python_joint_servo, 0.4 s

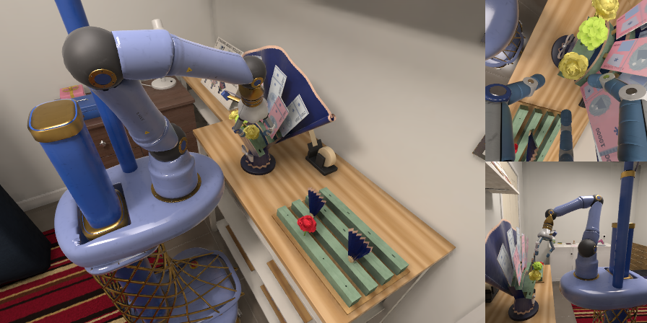R joints -44 -34 -52 137 -4 51 -6, 355 -15 273, 25 36 -90, 97 0 26, 67, tips 0 -42 146, 36 21 146, -36 21 146. Torso joints 594. Base. Camera -6 -645 754, 34 68 -65, 89 -46 -2
arm.servo_j([-0.775, -0.585, -0.905, 2.397, -0.078, 0.885, -0.105])
arm.gripper.move(0.067)
arm.move_thumb(0.000, -0.042, 0.146)
arm.move_index(0.036, 0.021, 0.146)
arm.move_middle(-0.036, 0.021, 0.146)
torso.move(0.594)
base.move(0.000, 0.000, 0.000)

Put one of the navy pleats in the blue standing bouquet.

arm.servo_j([-0.987, -0.473, -1.321, 2.222, -0.123, 0.966, -0.298])
arm.move_thumb(0.000, -0.041, 0.146)
arm.move_index(0.037, 0.021, 0.146)
